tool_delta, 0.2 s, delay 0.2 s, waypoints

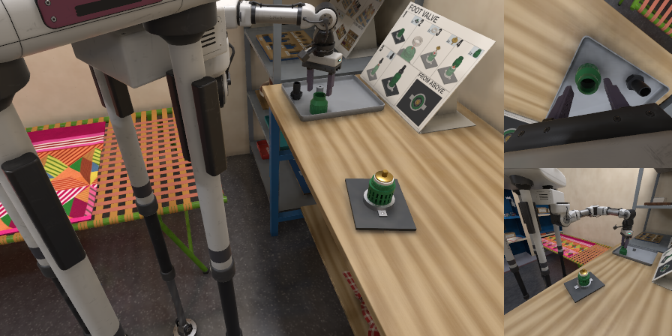R 197 535 1077, 1 100 0, -81 1 59, 57. Base. Camera 621, -2 62 79, 100 4 0

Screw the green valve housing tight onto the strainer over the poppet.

R498500517501500501500 B500499500
